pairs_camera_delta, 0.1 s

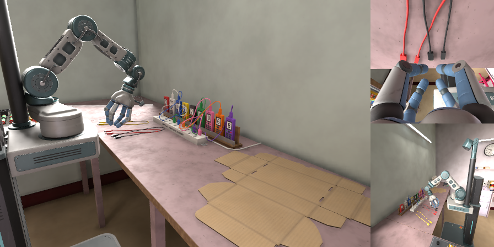R -343 -6 1168, -40 92 3, -15 -4 -99, 32, tips 0 -26 157, 26 0 157, 0 25 157, -25 0 157. Base. Camera 416, 1 -95 -30

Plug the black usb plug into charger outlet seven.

position x=+0 y=+1 z=+0 rotation rx=-0.4 ry=-0.4 rz=+0.3 grip=+1 thumb thumb_x=+0 thumb_y=+0 thumb_z=-1 index index_x=+1 index_y=+0 index_z=+0 middle middle_x=+0 middle_y=+0 middle_z=+0 ring ring_x=+0 ring_y=+0 ring_z=+0 | base forward=+0 left=+0 turn_left=+0.0
